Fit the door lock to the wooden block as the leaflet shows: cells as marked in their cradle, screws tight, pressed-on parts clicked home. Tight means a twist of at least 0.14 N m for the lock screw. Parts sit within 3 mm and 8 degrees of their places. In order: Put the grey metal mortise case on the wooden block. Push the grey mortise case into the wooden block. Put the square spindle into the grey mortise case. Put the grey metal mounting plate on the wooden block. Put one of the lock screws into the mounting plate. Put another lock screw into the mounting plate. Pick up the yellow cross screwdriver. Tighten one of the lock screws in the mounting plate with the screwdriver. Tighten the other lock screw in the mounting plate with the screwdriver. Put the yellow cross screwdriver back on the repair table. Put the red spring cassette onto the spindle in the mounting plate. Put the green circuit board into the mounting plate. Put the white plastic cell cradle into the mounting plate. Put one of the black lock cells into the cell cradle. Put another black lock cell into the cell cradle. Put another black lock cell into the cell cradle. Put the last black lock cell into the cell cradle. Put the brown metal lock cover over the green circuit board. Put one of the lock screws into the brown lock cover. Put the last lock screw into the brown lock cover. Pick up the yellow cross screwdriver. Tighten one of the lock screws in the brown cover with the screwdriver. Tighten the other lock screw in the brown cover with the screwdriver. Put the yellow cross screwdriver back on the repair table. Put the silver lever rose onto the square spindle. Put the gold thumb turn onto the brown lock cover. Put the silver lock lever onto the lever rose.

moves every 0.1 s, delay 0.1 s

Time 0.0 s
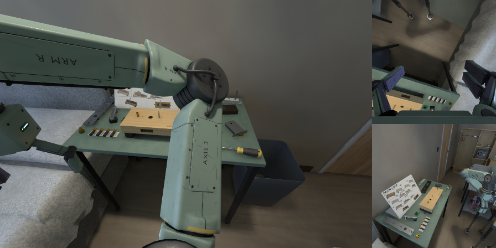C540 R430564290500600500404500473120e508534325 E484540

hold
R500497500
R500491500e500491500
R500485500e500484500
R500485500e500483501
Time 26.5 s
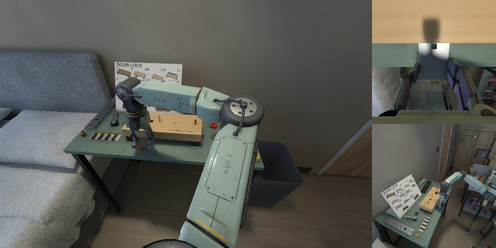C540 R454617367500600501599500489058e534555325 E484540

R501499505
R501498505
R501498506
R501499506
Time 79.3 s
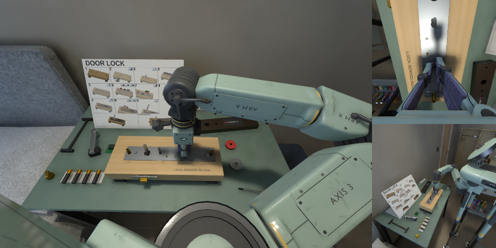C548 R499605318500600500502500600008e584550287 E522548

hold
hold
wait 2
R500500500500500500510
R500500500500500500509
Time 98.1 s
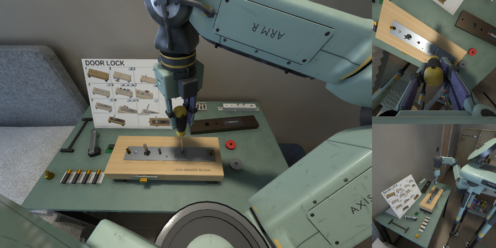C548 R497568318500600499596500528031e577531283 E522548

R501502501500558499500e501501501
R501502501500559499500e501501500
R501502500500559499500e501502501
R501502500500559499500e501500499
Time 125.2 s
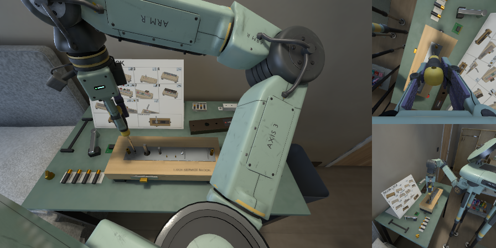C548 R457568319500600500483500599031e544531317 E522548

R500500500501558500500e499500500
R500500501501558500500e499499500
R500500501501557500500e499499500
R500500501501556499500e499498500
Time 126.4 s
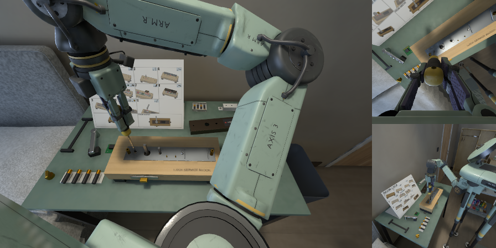C548 R457568319499600500577500437031e545531317 E522548

R501500500
hold
R501499500500500499500
R501497500
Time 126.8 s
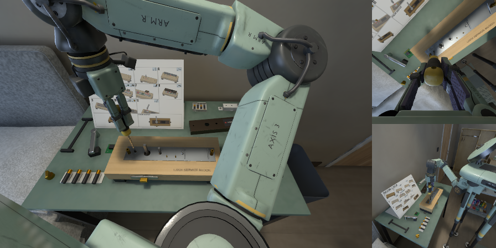C548 R457568319499600500576500435031e545531316 E522548

R501495500500496499500
R500495500500476499500e492512511
R499498499501455499500e488526521
R499501500500444500500e490525519
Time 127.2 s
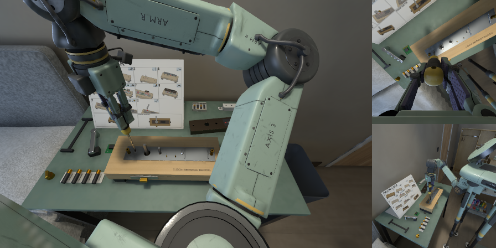C548 R457566319500600500594500465031e542536321 E522548

R500500500500443500500e493515511
R500499500500444500500e497507505
R500500500500445500500e500500500
R500500500500444500500e502497498
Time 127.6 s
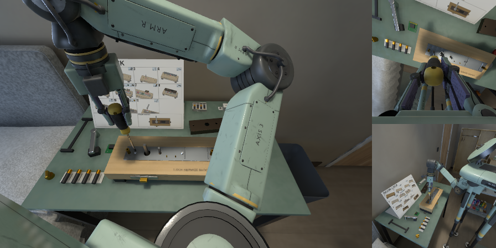C548 R457567319500600500588500547031e541540324 E522548

R500500500500442500500e502497498
R500500500500444500500e501497498
R500500500500443500500e499503502
R500500500500442500500e499504502
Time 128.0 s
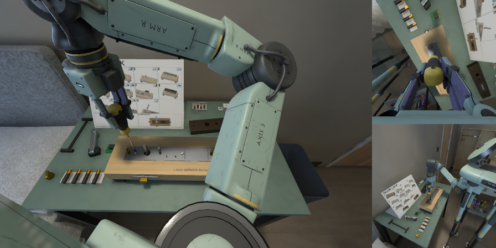C548 R457567319500600500523500597031e541540324 E522548

R500500500500442500500e500500500
R501499500500443500500e502497498
R501499500500443500500e502497498
R500500500500444500500e501499499
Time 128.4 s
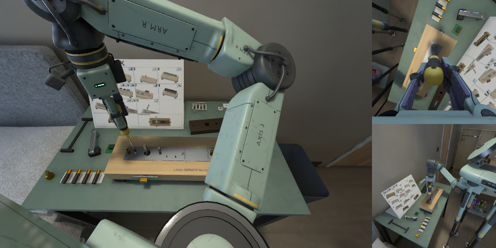C548 R458567319500600500441500581031e541540323 E522548

R500500500500443500500e498503502
R500500500500442500500e498503502
R500500500499443500500e500500500
R500500500500443500500e501497498
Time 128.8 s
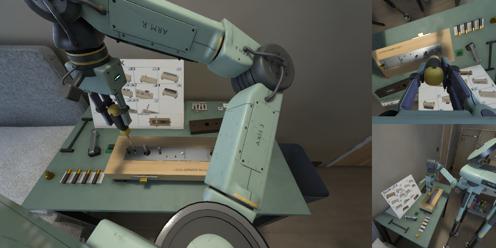C548 R457567319500600500400500507031e541540324 E522548

R500499500500444500500e501497498
R500499500500444500500e500497499
R500500500500448500500e499501501
R500504500500467500500
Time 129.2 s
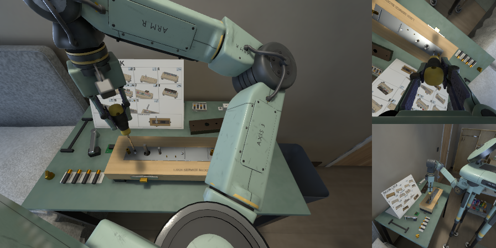C548 R457567319500600500427500432031e541540324 E522548

R500506500500492500500
R500504500500522500500
R500502500500545499500
R500502499500555499500e509474482
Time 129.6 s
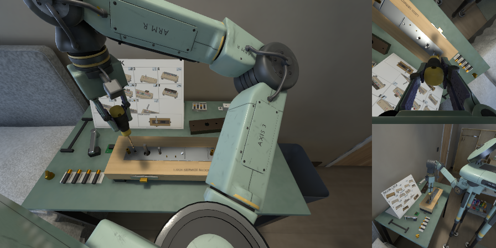C548 R457568319500600500408500460031e543536321 E522548

R500502500500557500500e505485489
R500502500500557500500e503492493
R500502500500558500500e501496496
R500502500500558500500e501499498
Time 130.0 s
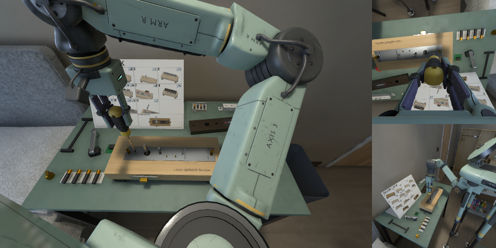C548 R457568319500600500406500533031e544531317 E522548

R500502500500558500500e500500500
R500502500500557500500e500501501
R500502500500557500500e500503502
R500502500500558499500e499503502
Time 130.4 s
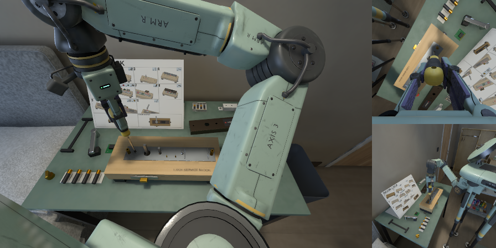C548 R457568319500600500463500593031e544531317 E522548

R500502500500558499500e499503502
R500502500500558499500e500502502
R501502500500558499500e500500501
R500502501500558499500e500500500
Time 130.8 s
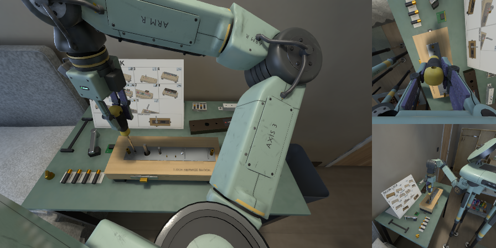C548 R457568319500600500546500589031e544532318 E522548

R500502501500557499500e500499499
R501502500501557499500e500498499
R501502500501558499500e500499500
R501502501500557499500e499500500
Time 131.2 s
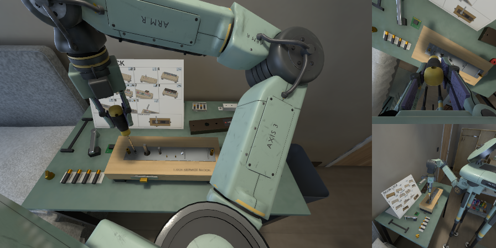C548 R457568319499600500597501523031e544532317 E522548

R500502501500557499500e499499500
R501502500500558499500e499499500
R501502500500554499500e499500500
R501502500500535499500e499501501
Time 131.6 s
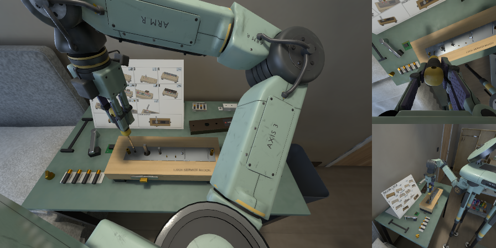C548 R457568319499600500582501443031e545531317 E522548

hold
hold
hold
R501499500
R501496500500496499500
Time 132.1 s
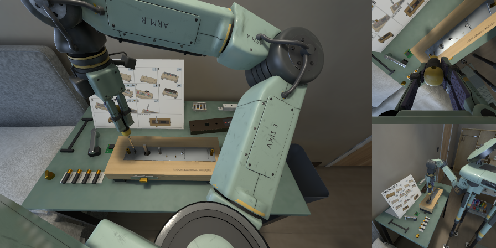C548 R457568319500600500576500435031e544532317 E522548

R501495500500477499500
R500496500500455499500e489524519
R499500500500444500500e489526519
R499501500500443500500e494513510
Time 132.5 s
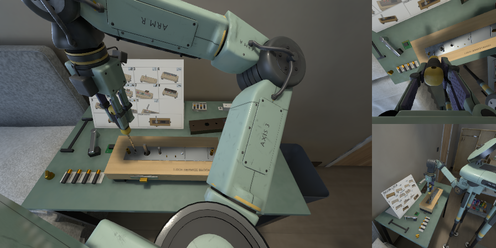C548 R457567319500600500599500485031e541539323 E522548

R500500500500443500500e498502502
R500499500500443500500e500499499
R500500500500444500500e501499499
R500500500500443500500e500500500
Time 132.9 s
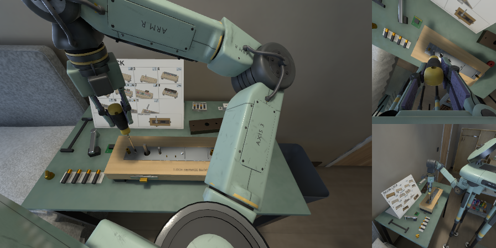C548 R457567319500600500576500565031e541540323 E522548

R500500500500443500500e500500500
R500500500500444500500e501500500
R501499500500443500500e501500500
R501500500500442500500e501499499
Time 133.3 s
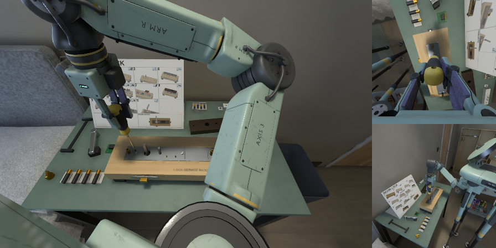C548 R457567319500600500491500600031e541540324 E522548

R500500500499443500500e501499499
R500500500499443500500e500500500
R500500500500443500500e500501501
R500500500500442500500e499501501
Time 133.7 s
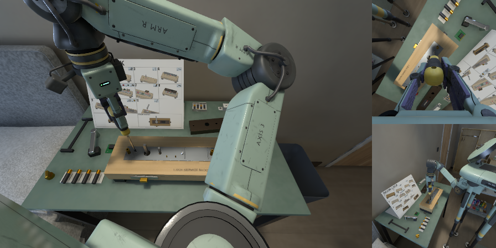C548 R457567319500600500418500557031e541540324 E522548

R500499500500442500500e500500500
R500499500500444500500e501499499
R500500500500443500500e501497498
R500500500500444500500e500500500
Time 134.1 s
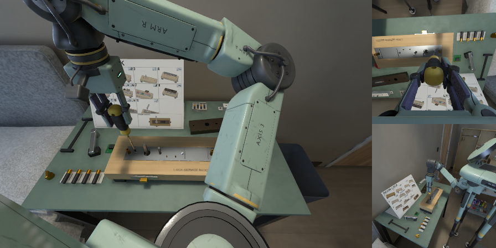C548 R457567319500600500401500487031e541540323 E522548

R500500500500442500500e500501501
R500500500500447500500e499503502
R500503500500467500500
R500506500500492500500
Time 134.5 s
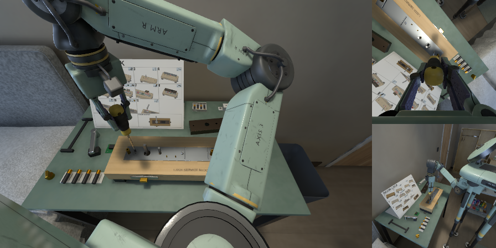C548 R457568319500600500434500425031e540541324 E522548

R500505500500521500500e507488491
R500502500500545500500e510479485
R500502500500556500500
R500502500500558499500e506481486
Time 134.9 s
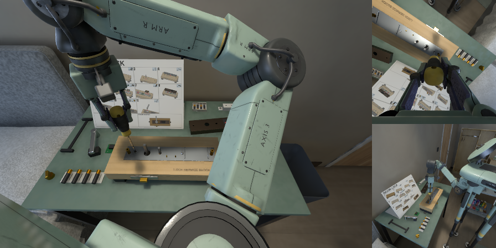C548 R457568319500600500405500469031e544534319 E522548

R500502500500558499500e503492494
R500502500500558500500e501498498
R500502500500558500500e501499499
R500502500501557499500e500500500
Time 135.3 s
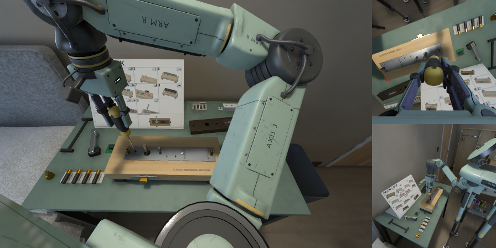C548 R457568319500600499414500552031e544532317 E522548

R500502500501558499500e500501501
R500502500500559499500e501499499
R500502501500559499500e501498499
R500502500501557499500e500498499
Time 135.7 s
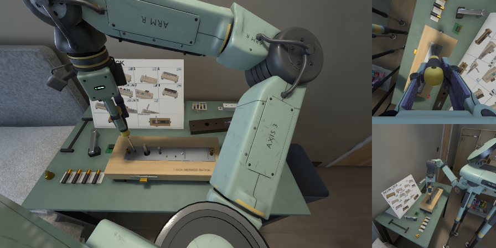C548 R457568319500600499494501600031e544532317 E522548

R501502500501558499500e500499500
R501502501501558499500e500500500
R501502501500559499500e500501501
R500502501500558499500e499501501
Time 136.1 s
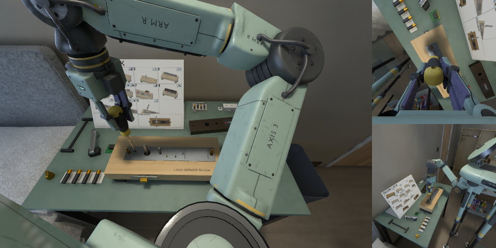C548 R457568319499600500563501577031e545532317 E522548

R500502500500558499500e498502502
R501502500500558499500e499502502
R501502500500558499500e499501501
R501502500500558499500e500496497
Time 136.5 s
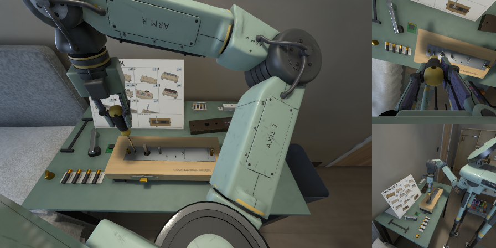C548 R457568319499600500600501492031e544532318 E522548

R500502500500557499500e500495497
R500502500500554499500e500495497
R501502500500534499500
hold
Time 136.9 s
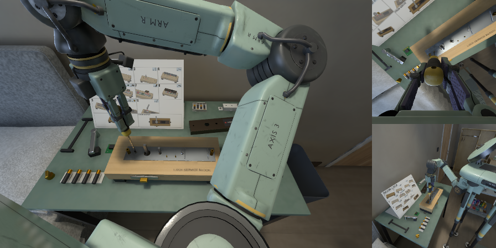C548 R457568319499600500576501435031e545530316 E522548

hold
hold
R500498501
R500496500499497499500
R500495500500477499500e493514513
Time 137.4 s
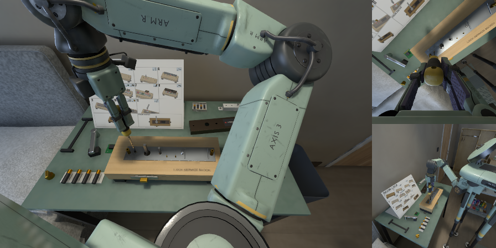C548 R457568319500600500577500436031e545530316 E522548

R500497499500455500500e490527522
R500500500500445500500
R500500501500443500500e493517512
R500500500500443500500e498503502
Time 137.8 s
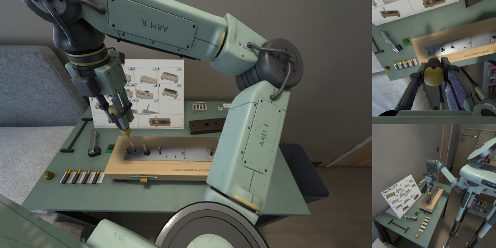C548 R457567319500600500600500496031e541540324 E522548

R500500499500444500500e501497498
R500500500500444500500e500500500
R500500500500444500500e499502501
R500500500500443500500e500501501
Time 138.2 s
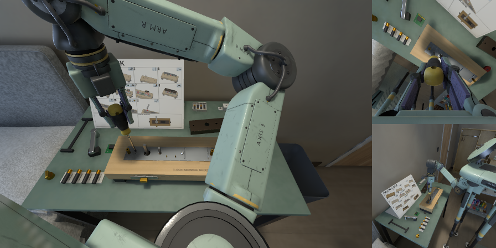C548 R457567319500600500569500572031e541540324 E522548

R500499500500442500500e501498499
R500499500500443500500e501498499
R500500500500443500500e501501500
R500500500500443500500e500502501
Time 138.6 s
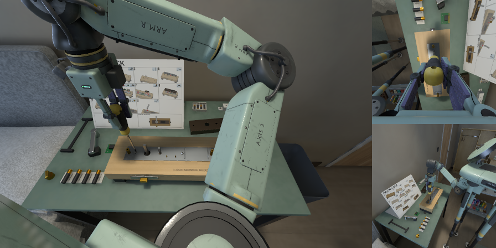C548 R457567319500600500480500598031e541540324 E522548

R500500500499443500500e501501500
R501500500499443500500e501499499
R501500500500444500500e501499499
R500500500500443500500e501499499
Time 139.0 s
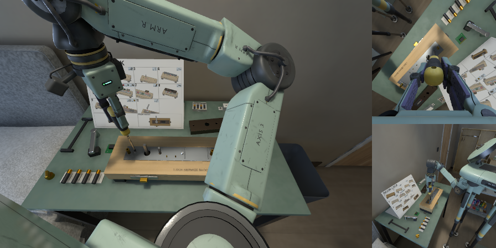C548 R458567319500600500419501558031e541540323 E522548

R500500500500442500500e500500500
R500499500500443500500e500501501
R500499500500444500500e500501501
R499500500500442500500e500500500
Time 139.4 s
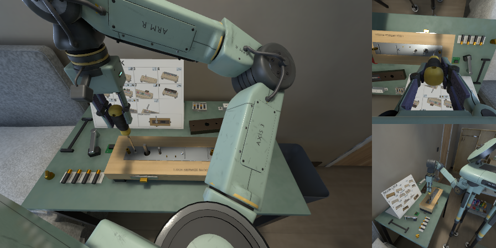C548 R458567319500600500403500476031e541540324 E522548

R500501500500447500500e501497498
R500503500500466500500
R500505500500492500500e503500499
R500504500500522500500e507488491
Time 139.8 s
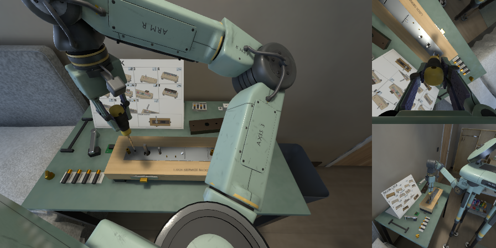C548 R457568319500600500433500425031e541540323 E522548

R500502500500545500500e508481486
R500502500500555500500
R500502500500558500500e505484487
R500502500500558500500e502496497
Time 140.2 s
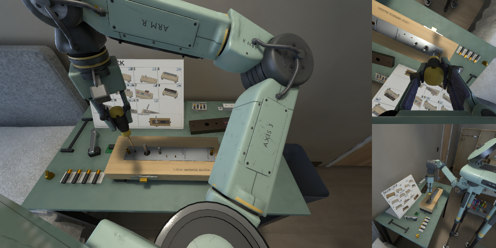C548 R457568319500600500402500480031e544532317 E522548

R500502500500558500500e500501501
R500502500500557500500e500501501
R500502500500557500500e500501500
R500502500500558500500e500500500
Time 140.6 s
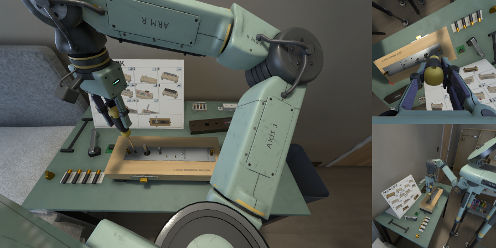C548 R457568319500600500421500562031e544532317 E522548

R500502500500557499500e500500500
R500502501500558499500e500502501
R501502501500558499500e499503502
R501502500501557499500e499502502
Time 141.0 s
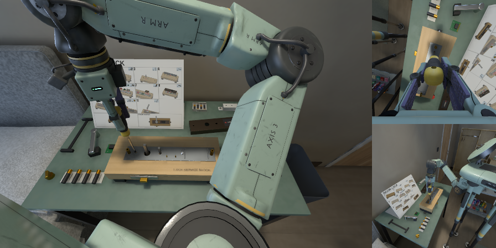C548 R457568319500600499505501600031e544532318 E522548

R500502500501558499500e500497498
R500502500500558499500e500496497
R501502501500558499500e500498499
R501502500500558499500e500500501
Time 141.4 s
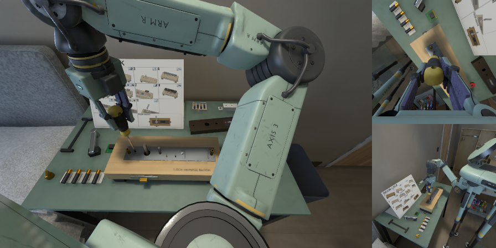C548 R457568319499600500572501569031e545531317 E522548

R501502500500557499500e499502502
R500502500500558499500e498502502
R500502501500557499500e498502502
R501502501500559499500e499499500
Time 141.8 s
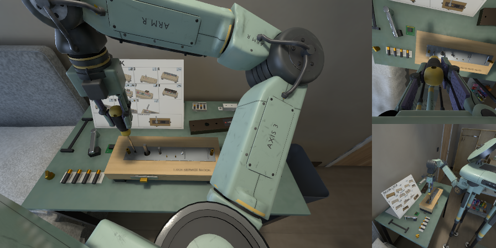C548 R457568319499600500600501492031e544532318 E522548

R501502500500554499500e499503502
R501502500500535499500e498505504
hold
hold
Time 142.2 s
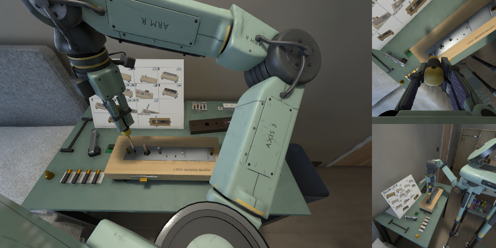C548 R457568319500600500576500435031e544533318 E522548

R500502500500501499500
hold
hold
R501498500
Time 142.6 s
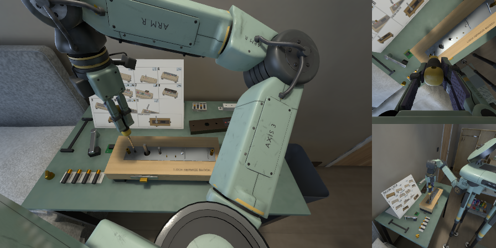C548 R457568319500600500576500435031e544533318 E522548

R501496500500496499500
R501495500500476499500
R500497499500455499500
R499500500500446500500e492519514
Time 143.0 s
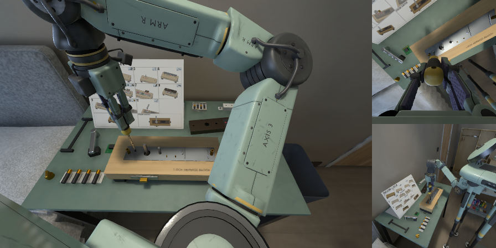C548 R457567319500600500597500474031e542537322 E522548

R499500500500443500500e496510507
R500499499500442500500e499503502
R500500500500443500500e500500500
R500500500500444500500e501500500
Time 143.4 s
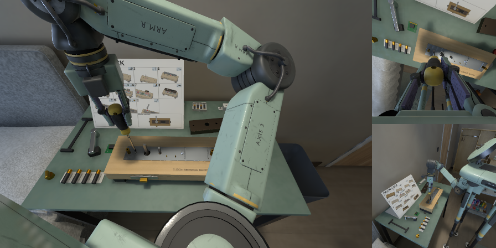C548 R457567319500600500588500547031e541540324 E522548

R500500500500443500500e501500500
R500500500500443500500e500500500
R501500500499443500500e501500500
R501500500499443500500e501499499
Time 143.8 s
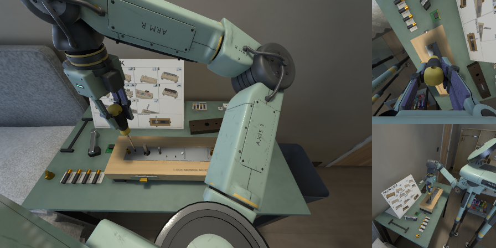C548 R457567319500600500522500597031e541540324 E522548

R500500500500443500500e501499499
R500500500500442500500e500500500
R500499500500442500500e499501501
R500499500500444500500e500500500
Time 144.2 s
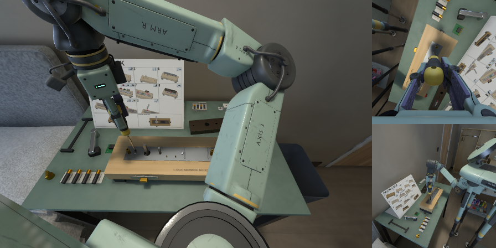C548 R457567319500600500440500580031e541540324 E522548

R500500500500444500500e501499499
R500500500500443500500e501499499
R500500500500443500500e501500500
R500500500500443500500e500500500
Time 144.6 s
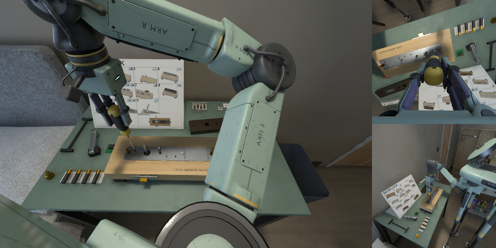C548 R457567319500600500400500508031e541540323 E522548

R500500500499443500500e500500500
R500500500499442500500e500500500
R500500500500446500500e499501501
R500503500500466500500e500502501
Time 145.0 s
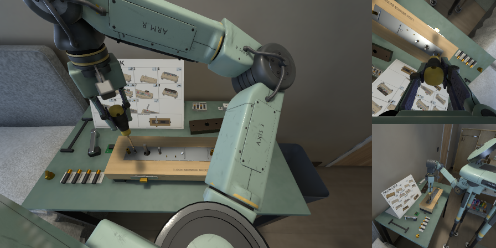C548 R457567319500600500427500432031e541540324 E522548

R500505500500492500500
R500504500500522500500
R500502500500545500500
R500502500500556500500e509476482
